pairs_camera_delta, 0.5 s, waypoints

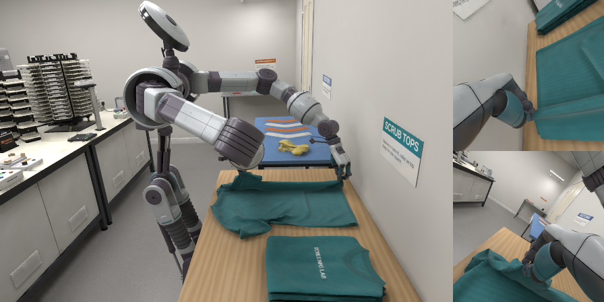R 78 110 1513, 9 79 60, 9 -61 79, 0, tips 21 45 153, 30 62 154, 8 60 154. L 572 129 1498, 20 85 48, -32 -41 85, 0, tips 21 -51 153, 31 -61 154, 7 -63 154. Base. Camera 763, -7 -94 -35

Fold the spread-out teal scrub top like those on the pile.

R: position x=-2 y=+25 z=-24 rotation rx=+1.4 ry=+0.0 rz=-0.4 grip=+1 thumb thumb_x=+4 thumb_y=+35 thumb_z=-15 index index_x=-2 index_y=-23 index_z=-11 middle middle_x=-1 middle_y=-11 middle_z=-6 | L: position x=-2 y=+14 z=-13 rotation rx=+1.9 ry=-0.7 rz=+0.1 grip=+1 thumb thumb_x=+5 thumb_y=-34 thumb_z=-17 index index_x=-3 index_y=+23 index_z=-12 middle middle_x=+0 middle_y=+11 middle_z=-6 | base forward=+0 left=+0 turn_left=+0.0
